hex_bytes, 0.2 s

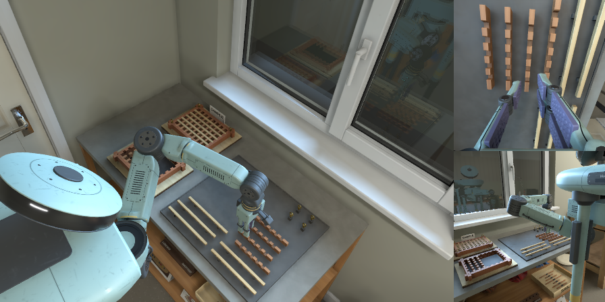R 115 1157 675, -1 100 0, -67 0 -74, 27. Base. Camera 1250, 3 75 66, 100 -4 0

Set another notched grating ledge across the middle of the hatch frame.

9767F88B67E87FD89FC76800800800
